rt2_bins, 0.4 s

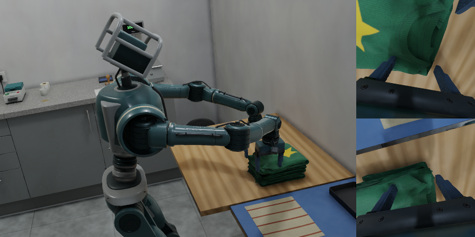R 550 -91 87, -4 10 -99, -100 -1 4, 88. L 548 32 86, -3 -9 -100, -100 -1 3, 88. Base. Camera -27 -1456 970, 15 91 -39, 97 -20 -11

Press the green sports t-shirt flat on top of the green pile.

0 125 128 128 128 128 128 52 126 128 128 128 128 128 52 128 128 128
